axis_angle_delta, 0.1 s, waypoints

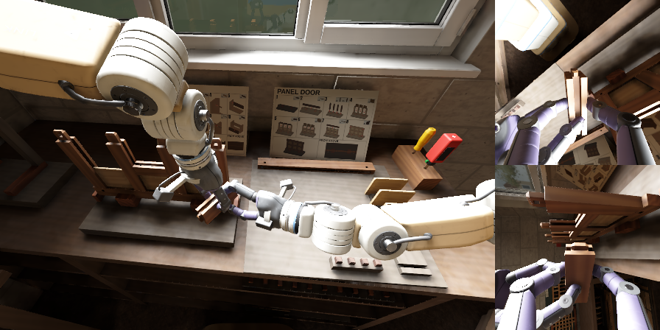R 376 43 270, 45 86 -25, -13 -21 -97, 25, tips 0 -20 144, 0 21 146. L 362 66 280, 10 -8 -99, 65 76 1, 20, tips 0 17 145, 0 -19 146. Base. Head 0 46. Camera 96 -11 667, 70 0 -72, 0 -100 -1

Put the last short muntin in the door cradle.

right position: 0.1 1.1 -0.1; rotation: -0.84 0.54 -0.08 1.1; gripper: 1.1; thumb: 0.0 2.9 -1.5; index: 0.0 -4.5 -2.8
left position: 0.2 1.1 -0.1; rotation: -0.75 -0.63 0.20 0.5; gripper: 0.5; thumb: 0.0 -3.1 -1.7; index: 0.0 4.7 -3.1
base: 1.5 7.7 -3.8
head: -0.2 0.1
